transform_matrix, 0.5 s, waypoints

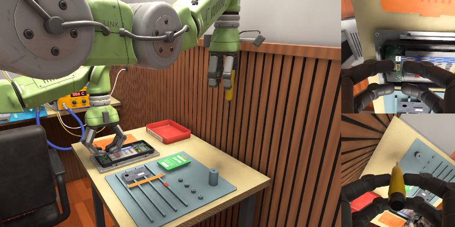R 626 -86 1062, 0 0 -100, -89 -46 0, 11, tips 19 -14 131, 18 13 131, -18 6 130, -18 -6 130. L 401 158 852, -5 -15 -99, 99 -14 -3, 10, tips 18 13 130, 18 -13 131, -18 -12 131, -18 12 131. Base. Camera 116 -478 1218, 61 72 -34, 76 -65 0
right matrix: 0.459 -0.888 -0.002 0.626 -0.888 -0.459 -0.002 -0.086 0.001 0.002 -1.000 1.062; gripper: 0.011; thumb: 0.019 -0.014 0.131; index: 0.018 0.013 0.131; middle: -0.018 0.006 0.130; ring: -0.018 -0.006 0.130
left matrix: 0.132 0.990 -0.051 0.401 0.979 -0.139 -0.151 0.158 -0.157 -0.030 -0.987 0.852; gripper: 0.010; thumb: 0.018 0.013 0.130; index: 0.018 -0.013 0.131; middle: -0.018 -0.012 0.131; ring: -0.018 0.012 0.131
base: 0.000 0.000 0.000

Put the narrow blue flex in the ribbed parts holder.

right matrix: 0.457 -0.889 -0.005 0.627 -0.889 -0.458 0.004 -0.087 -0.006 0.003 -1.000 1.061; gripper: 0.000; thumb: 0.019 -0.006 0.125; index: 0.021 -0.002 0.122; middle: -0.018 -0.005 0.122; ring: -0.018 0.006 0.122
left matrix: 0.127 0.988 -0.084 0.401 0.979 -0.139 -0.149 0.158 -0.159 -0.063 -0.985 0.835; gripper: 0.009; middle: -0.018 -0.012 0.130; ring: -0.018 0.013 0.131
base: 0.001 0.000 0.001
